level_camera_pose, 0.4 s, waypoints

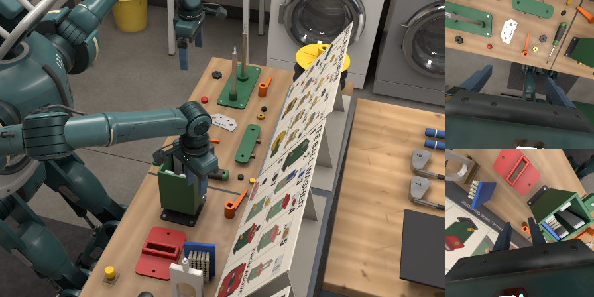R -54 935 843, 0 100 0, -65 0 76, 35. L -79 838 1253, 0 100 0, -29 0 -96, 110. Base. Camera 1137, 1 69 72, 100 -1 0
R487734461500600500435500576035 L480709563500600500471500404110 B500500500

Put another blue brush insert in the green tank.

R488736437500600500495500600035 L480709564
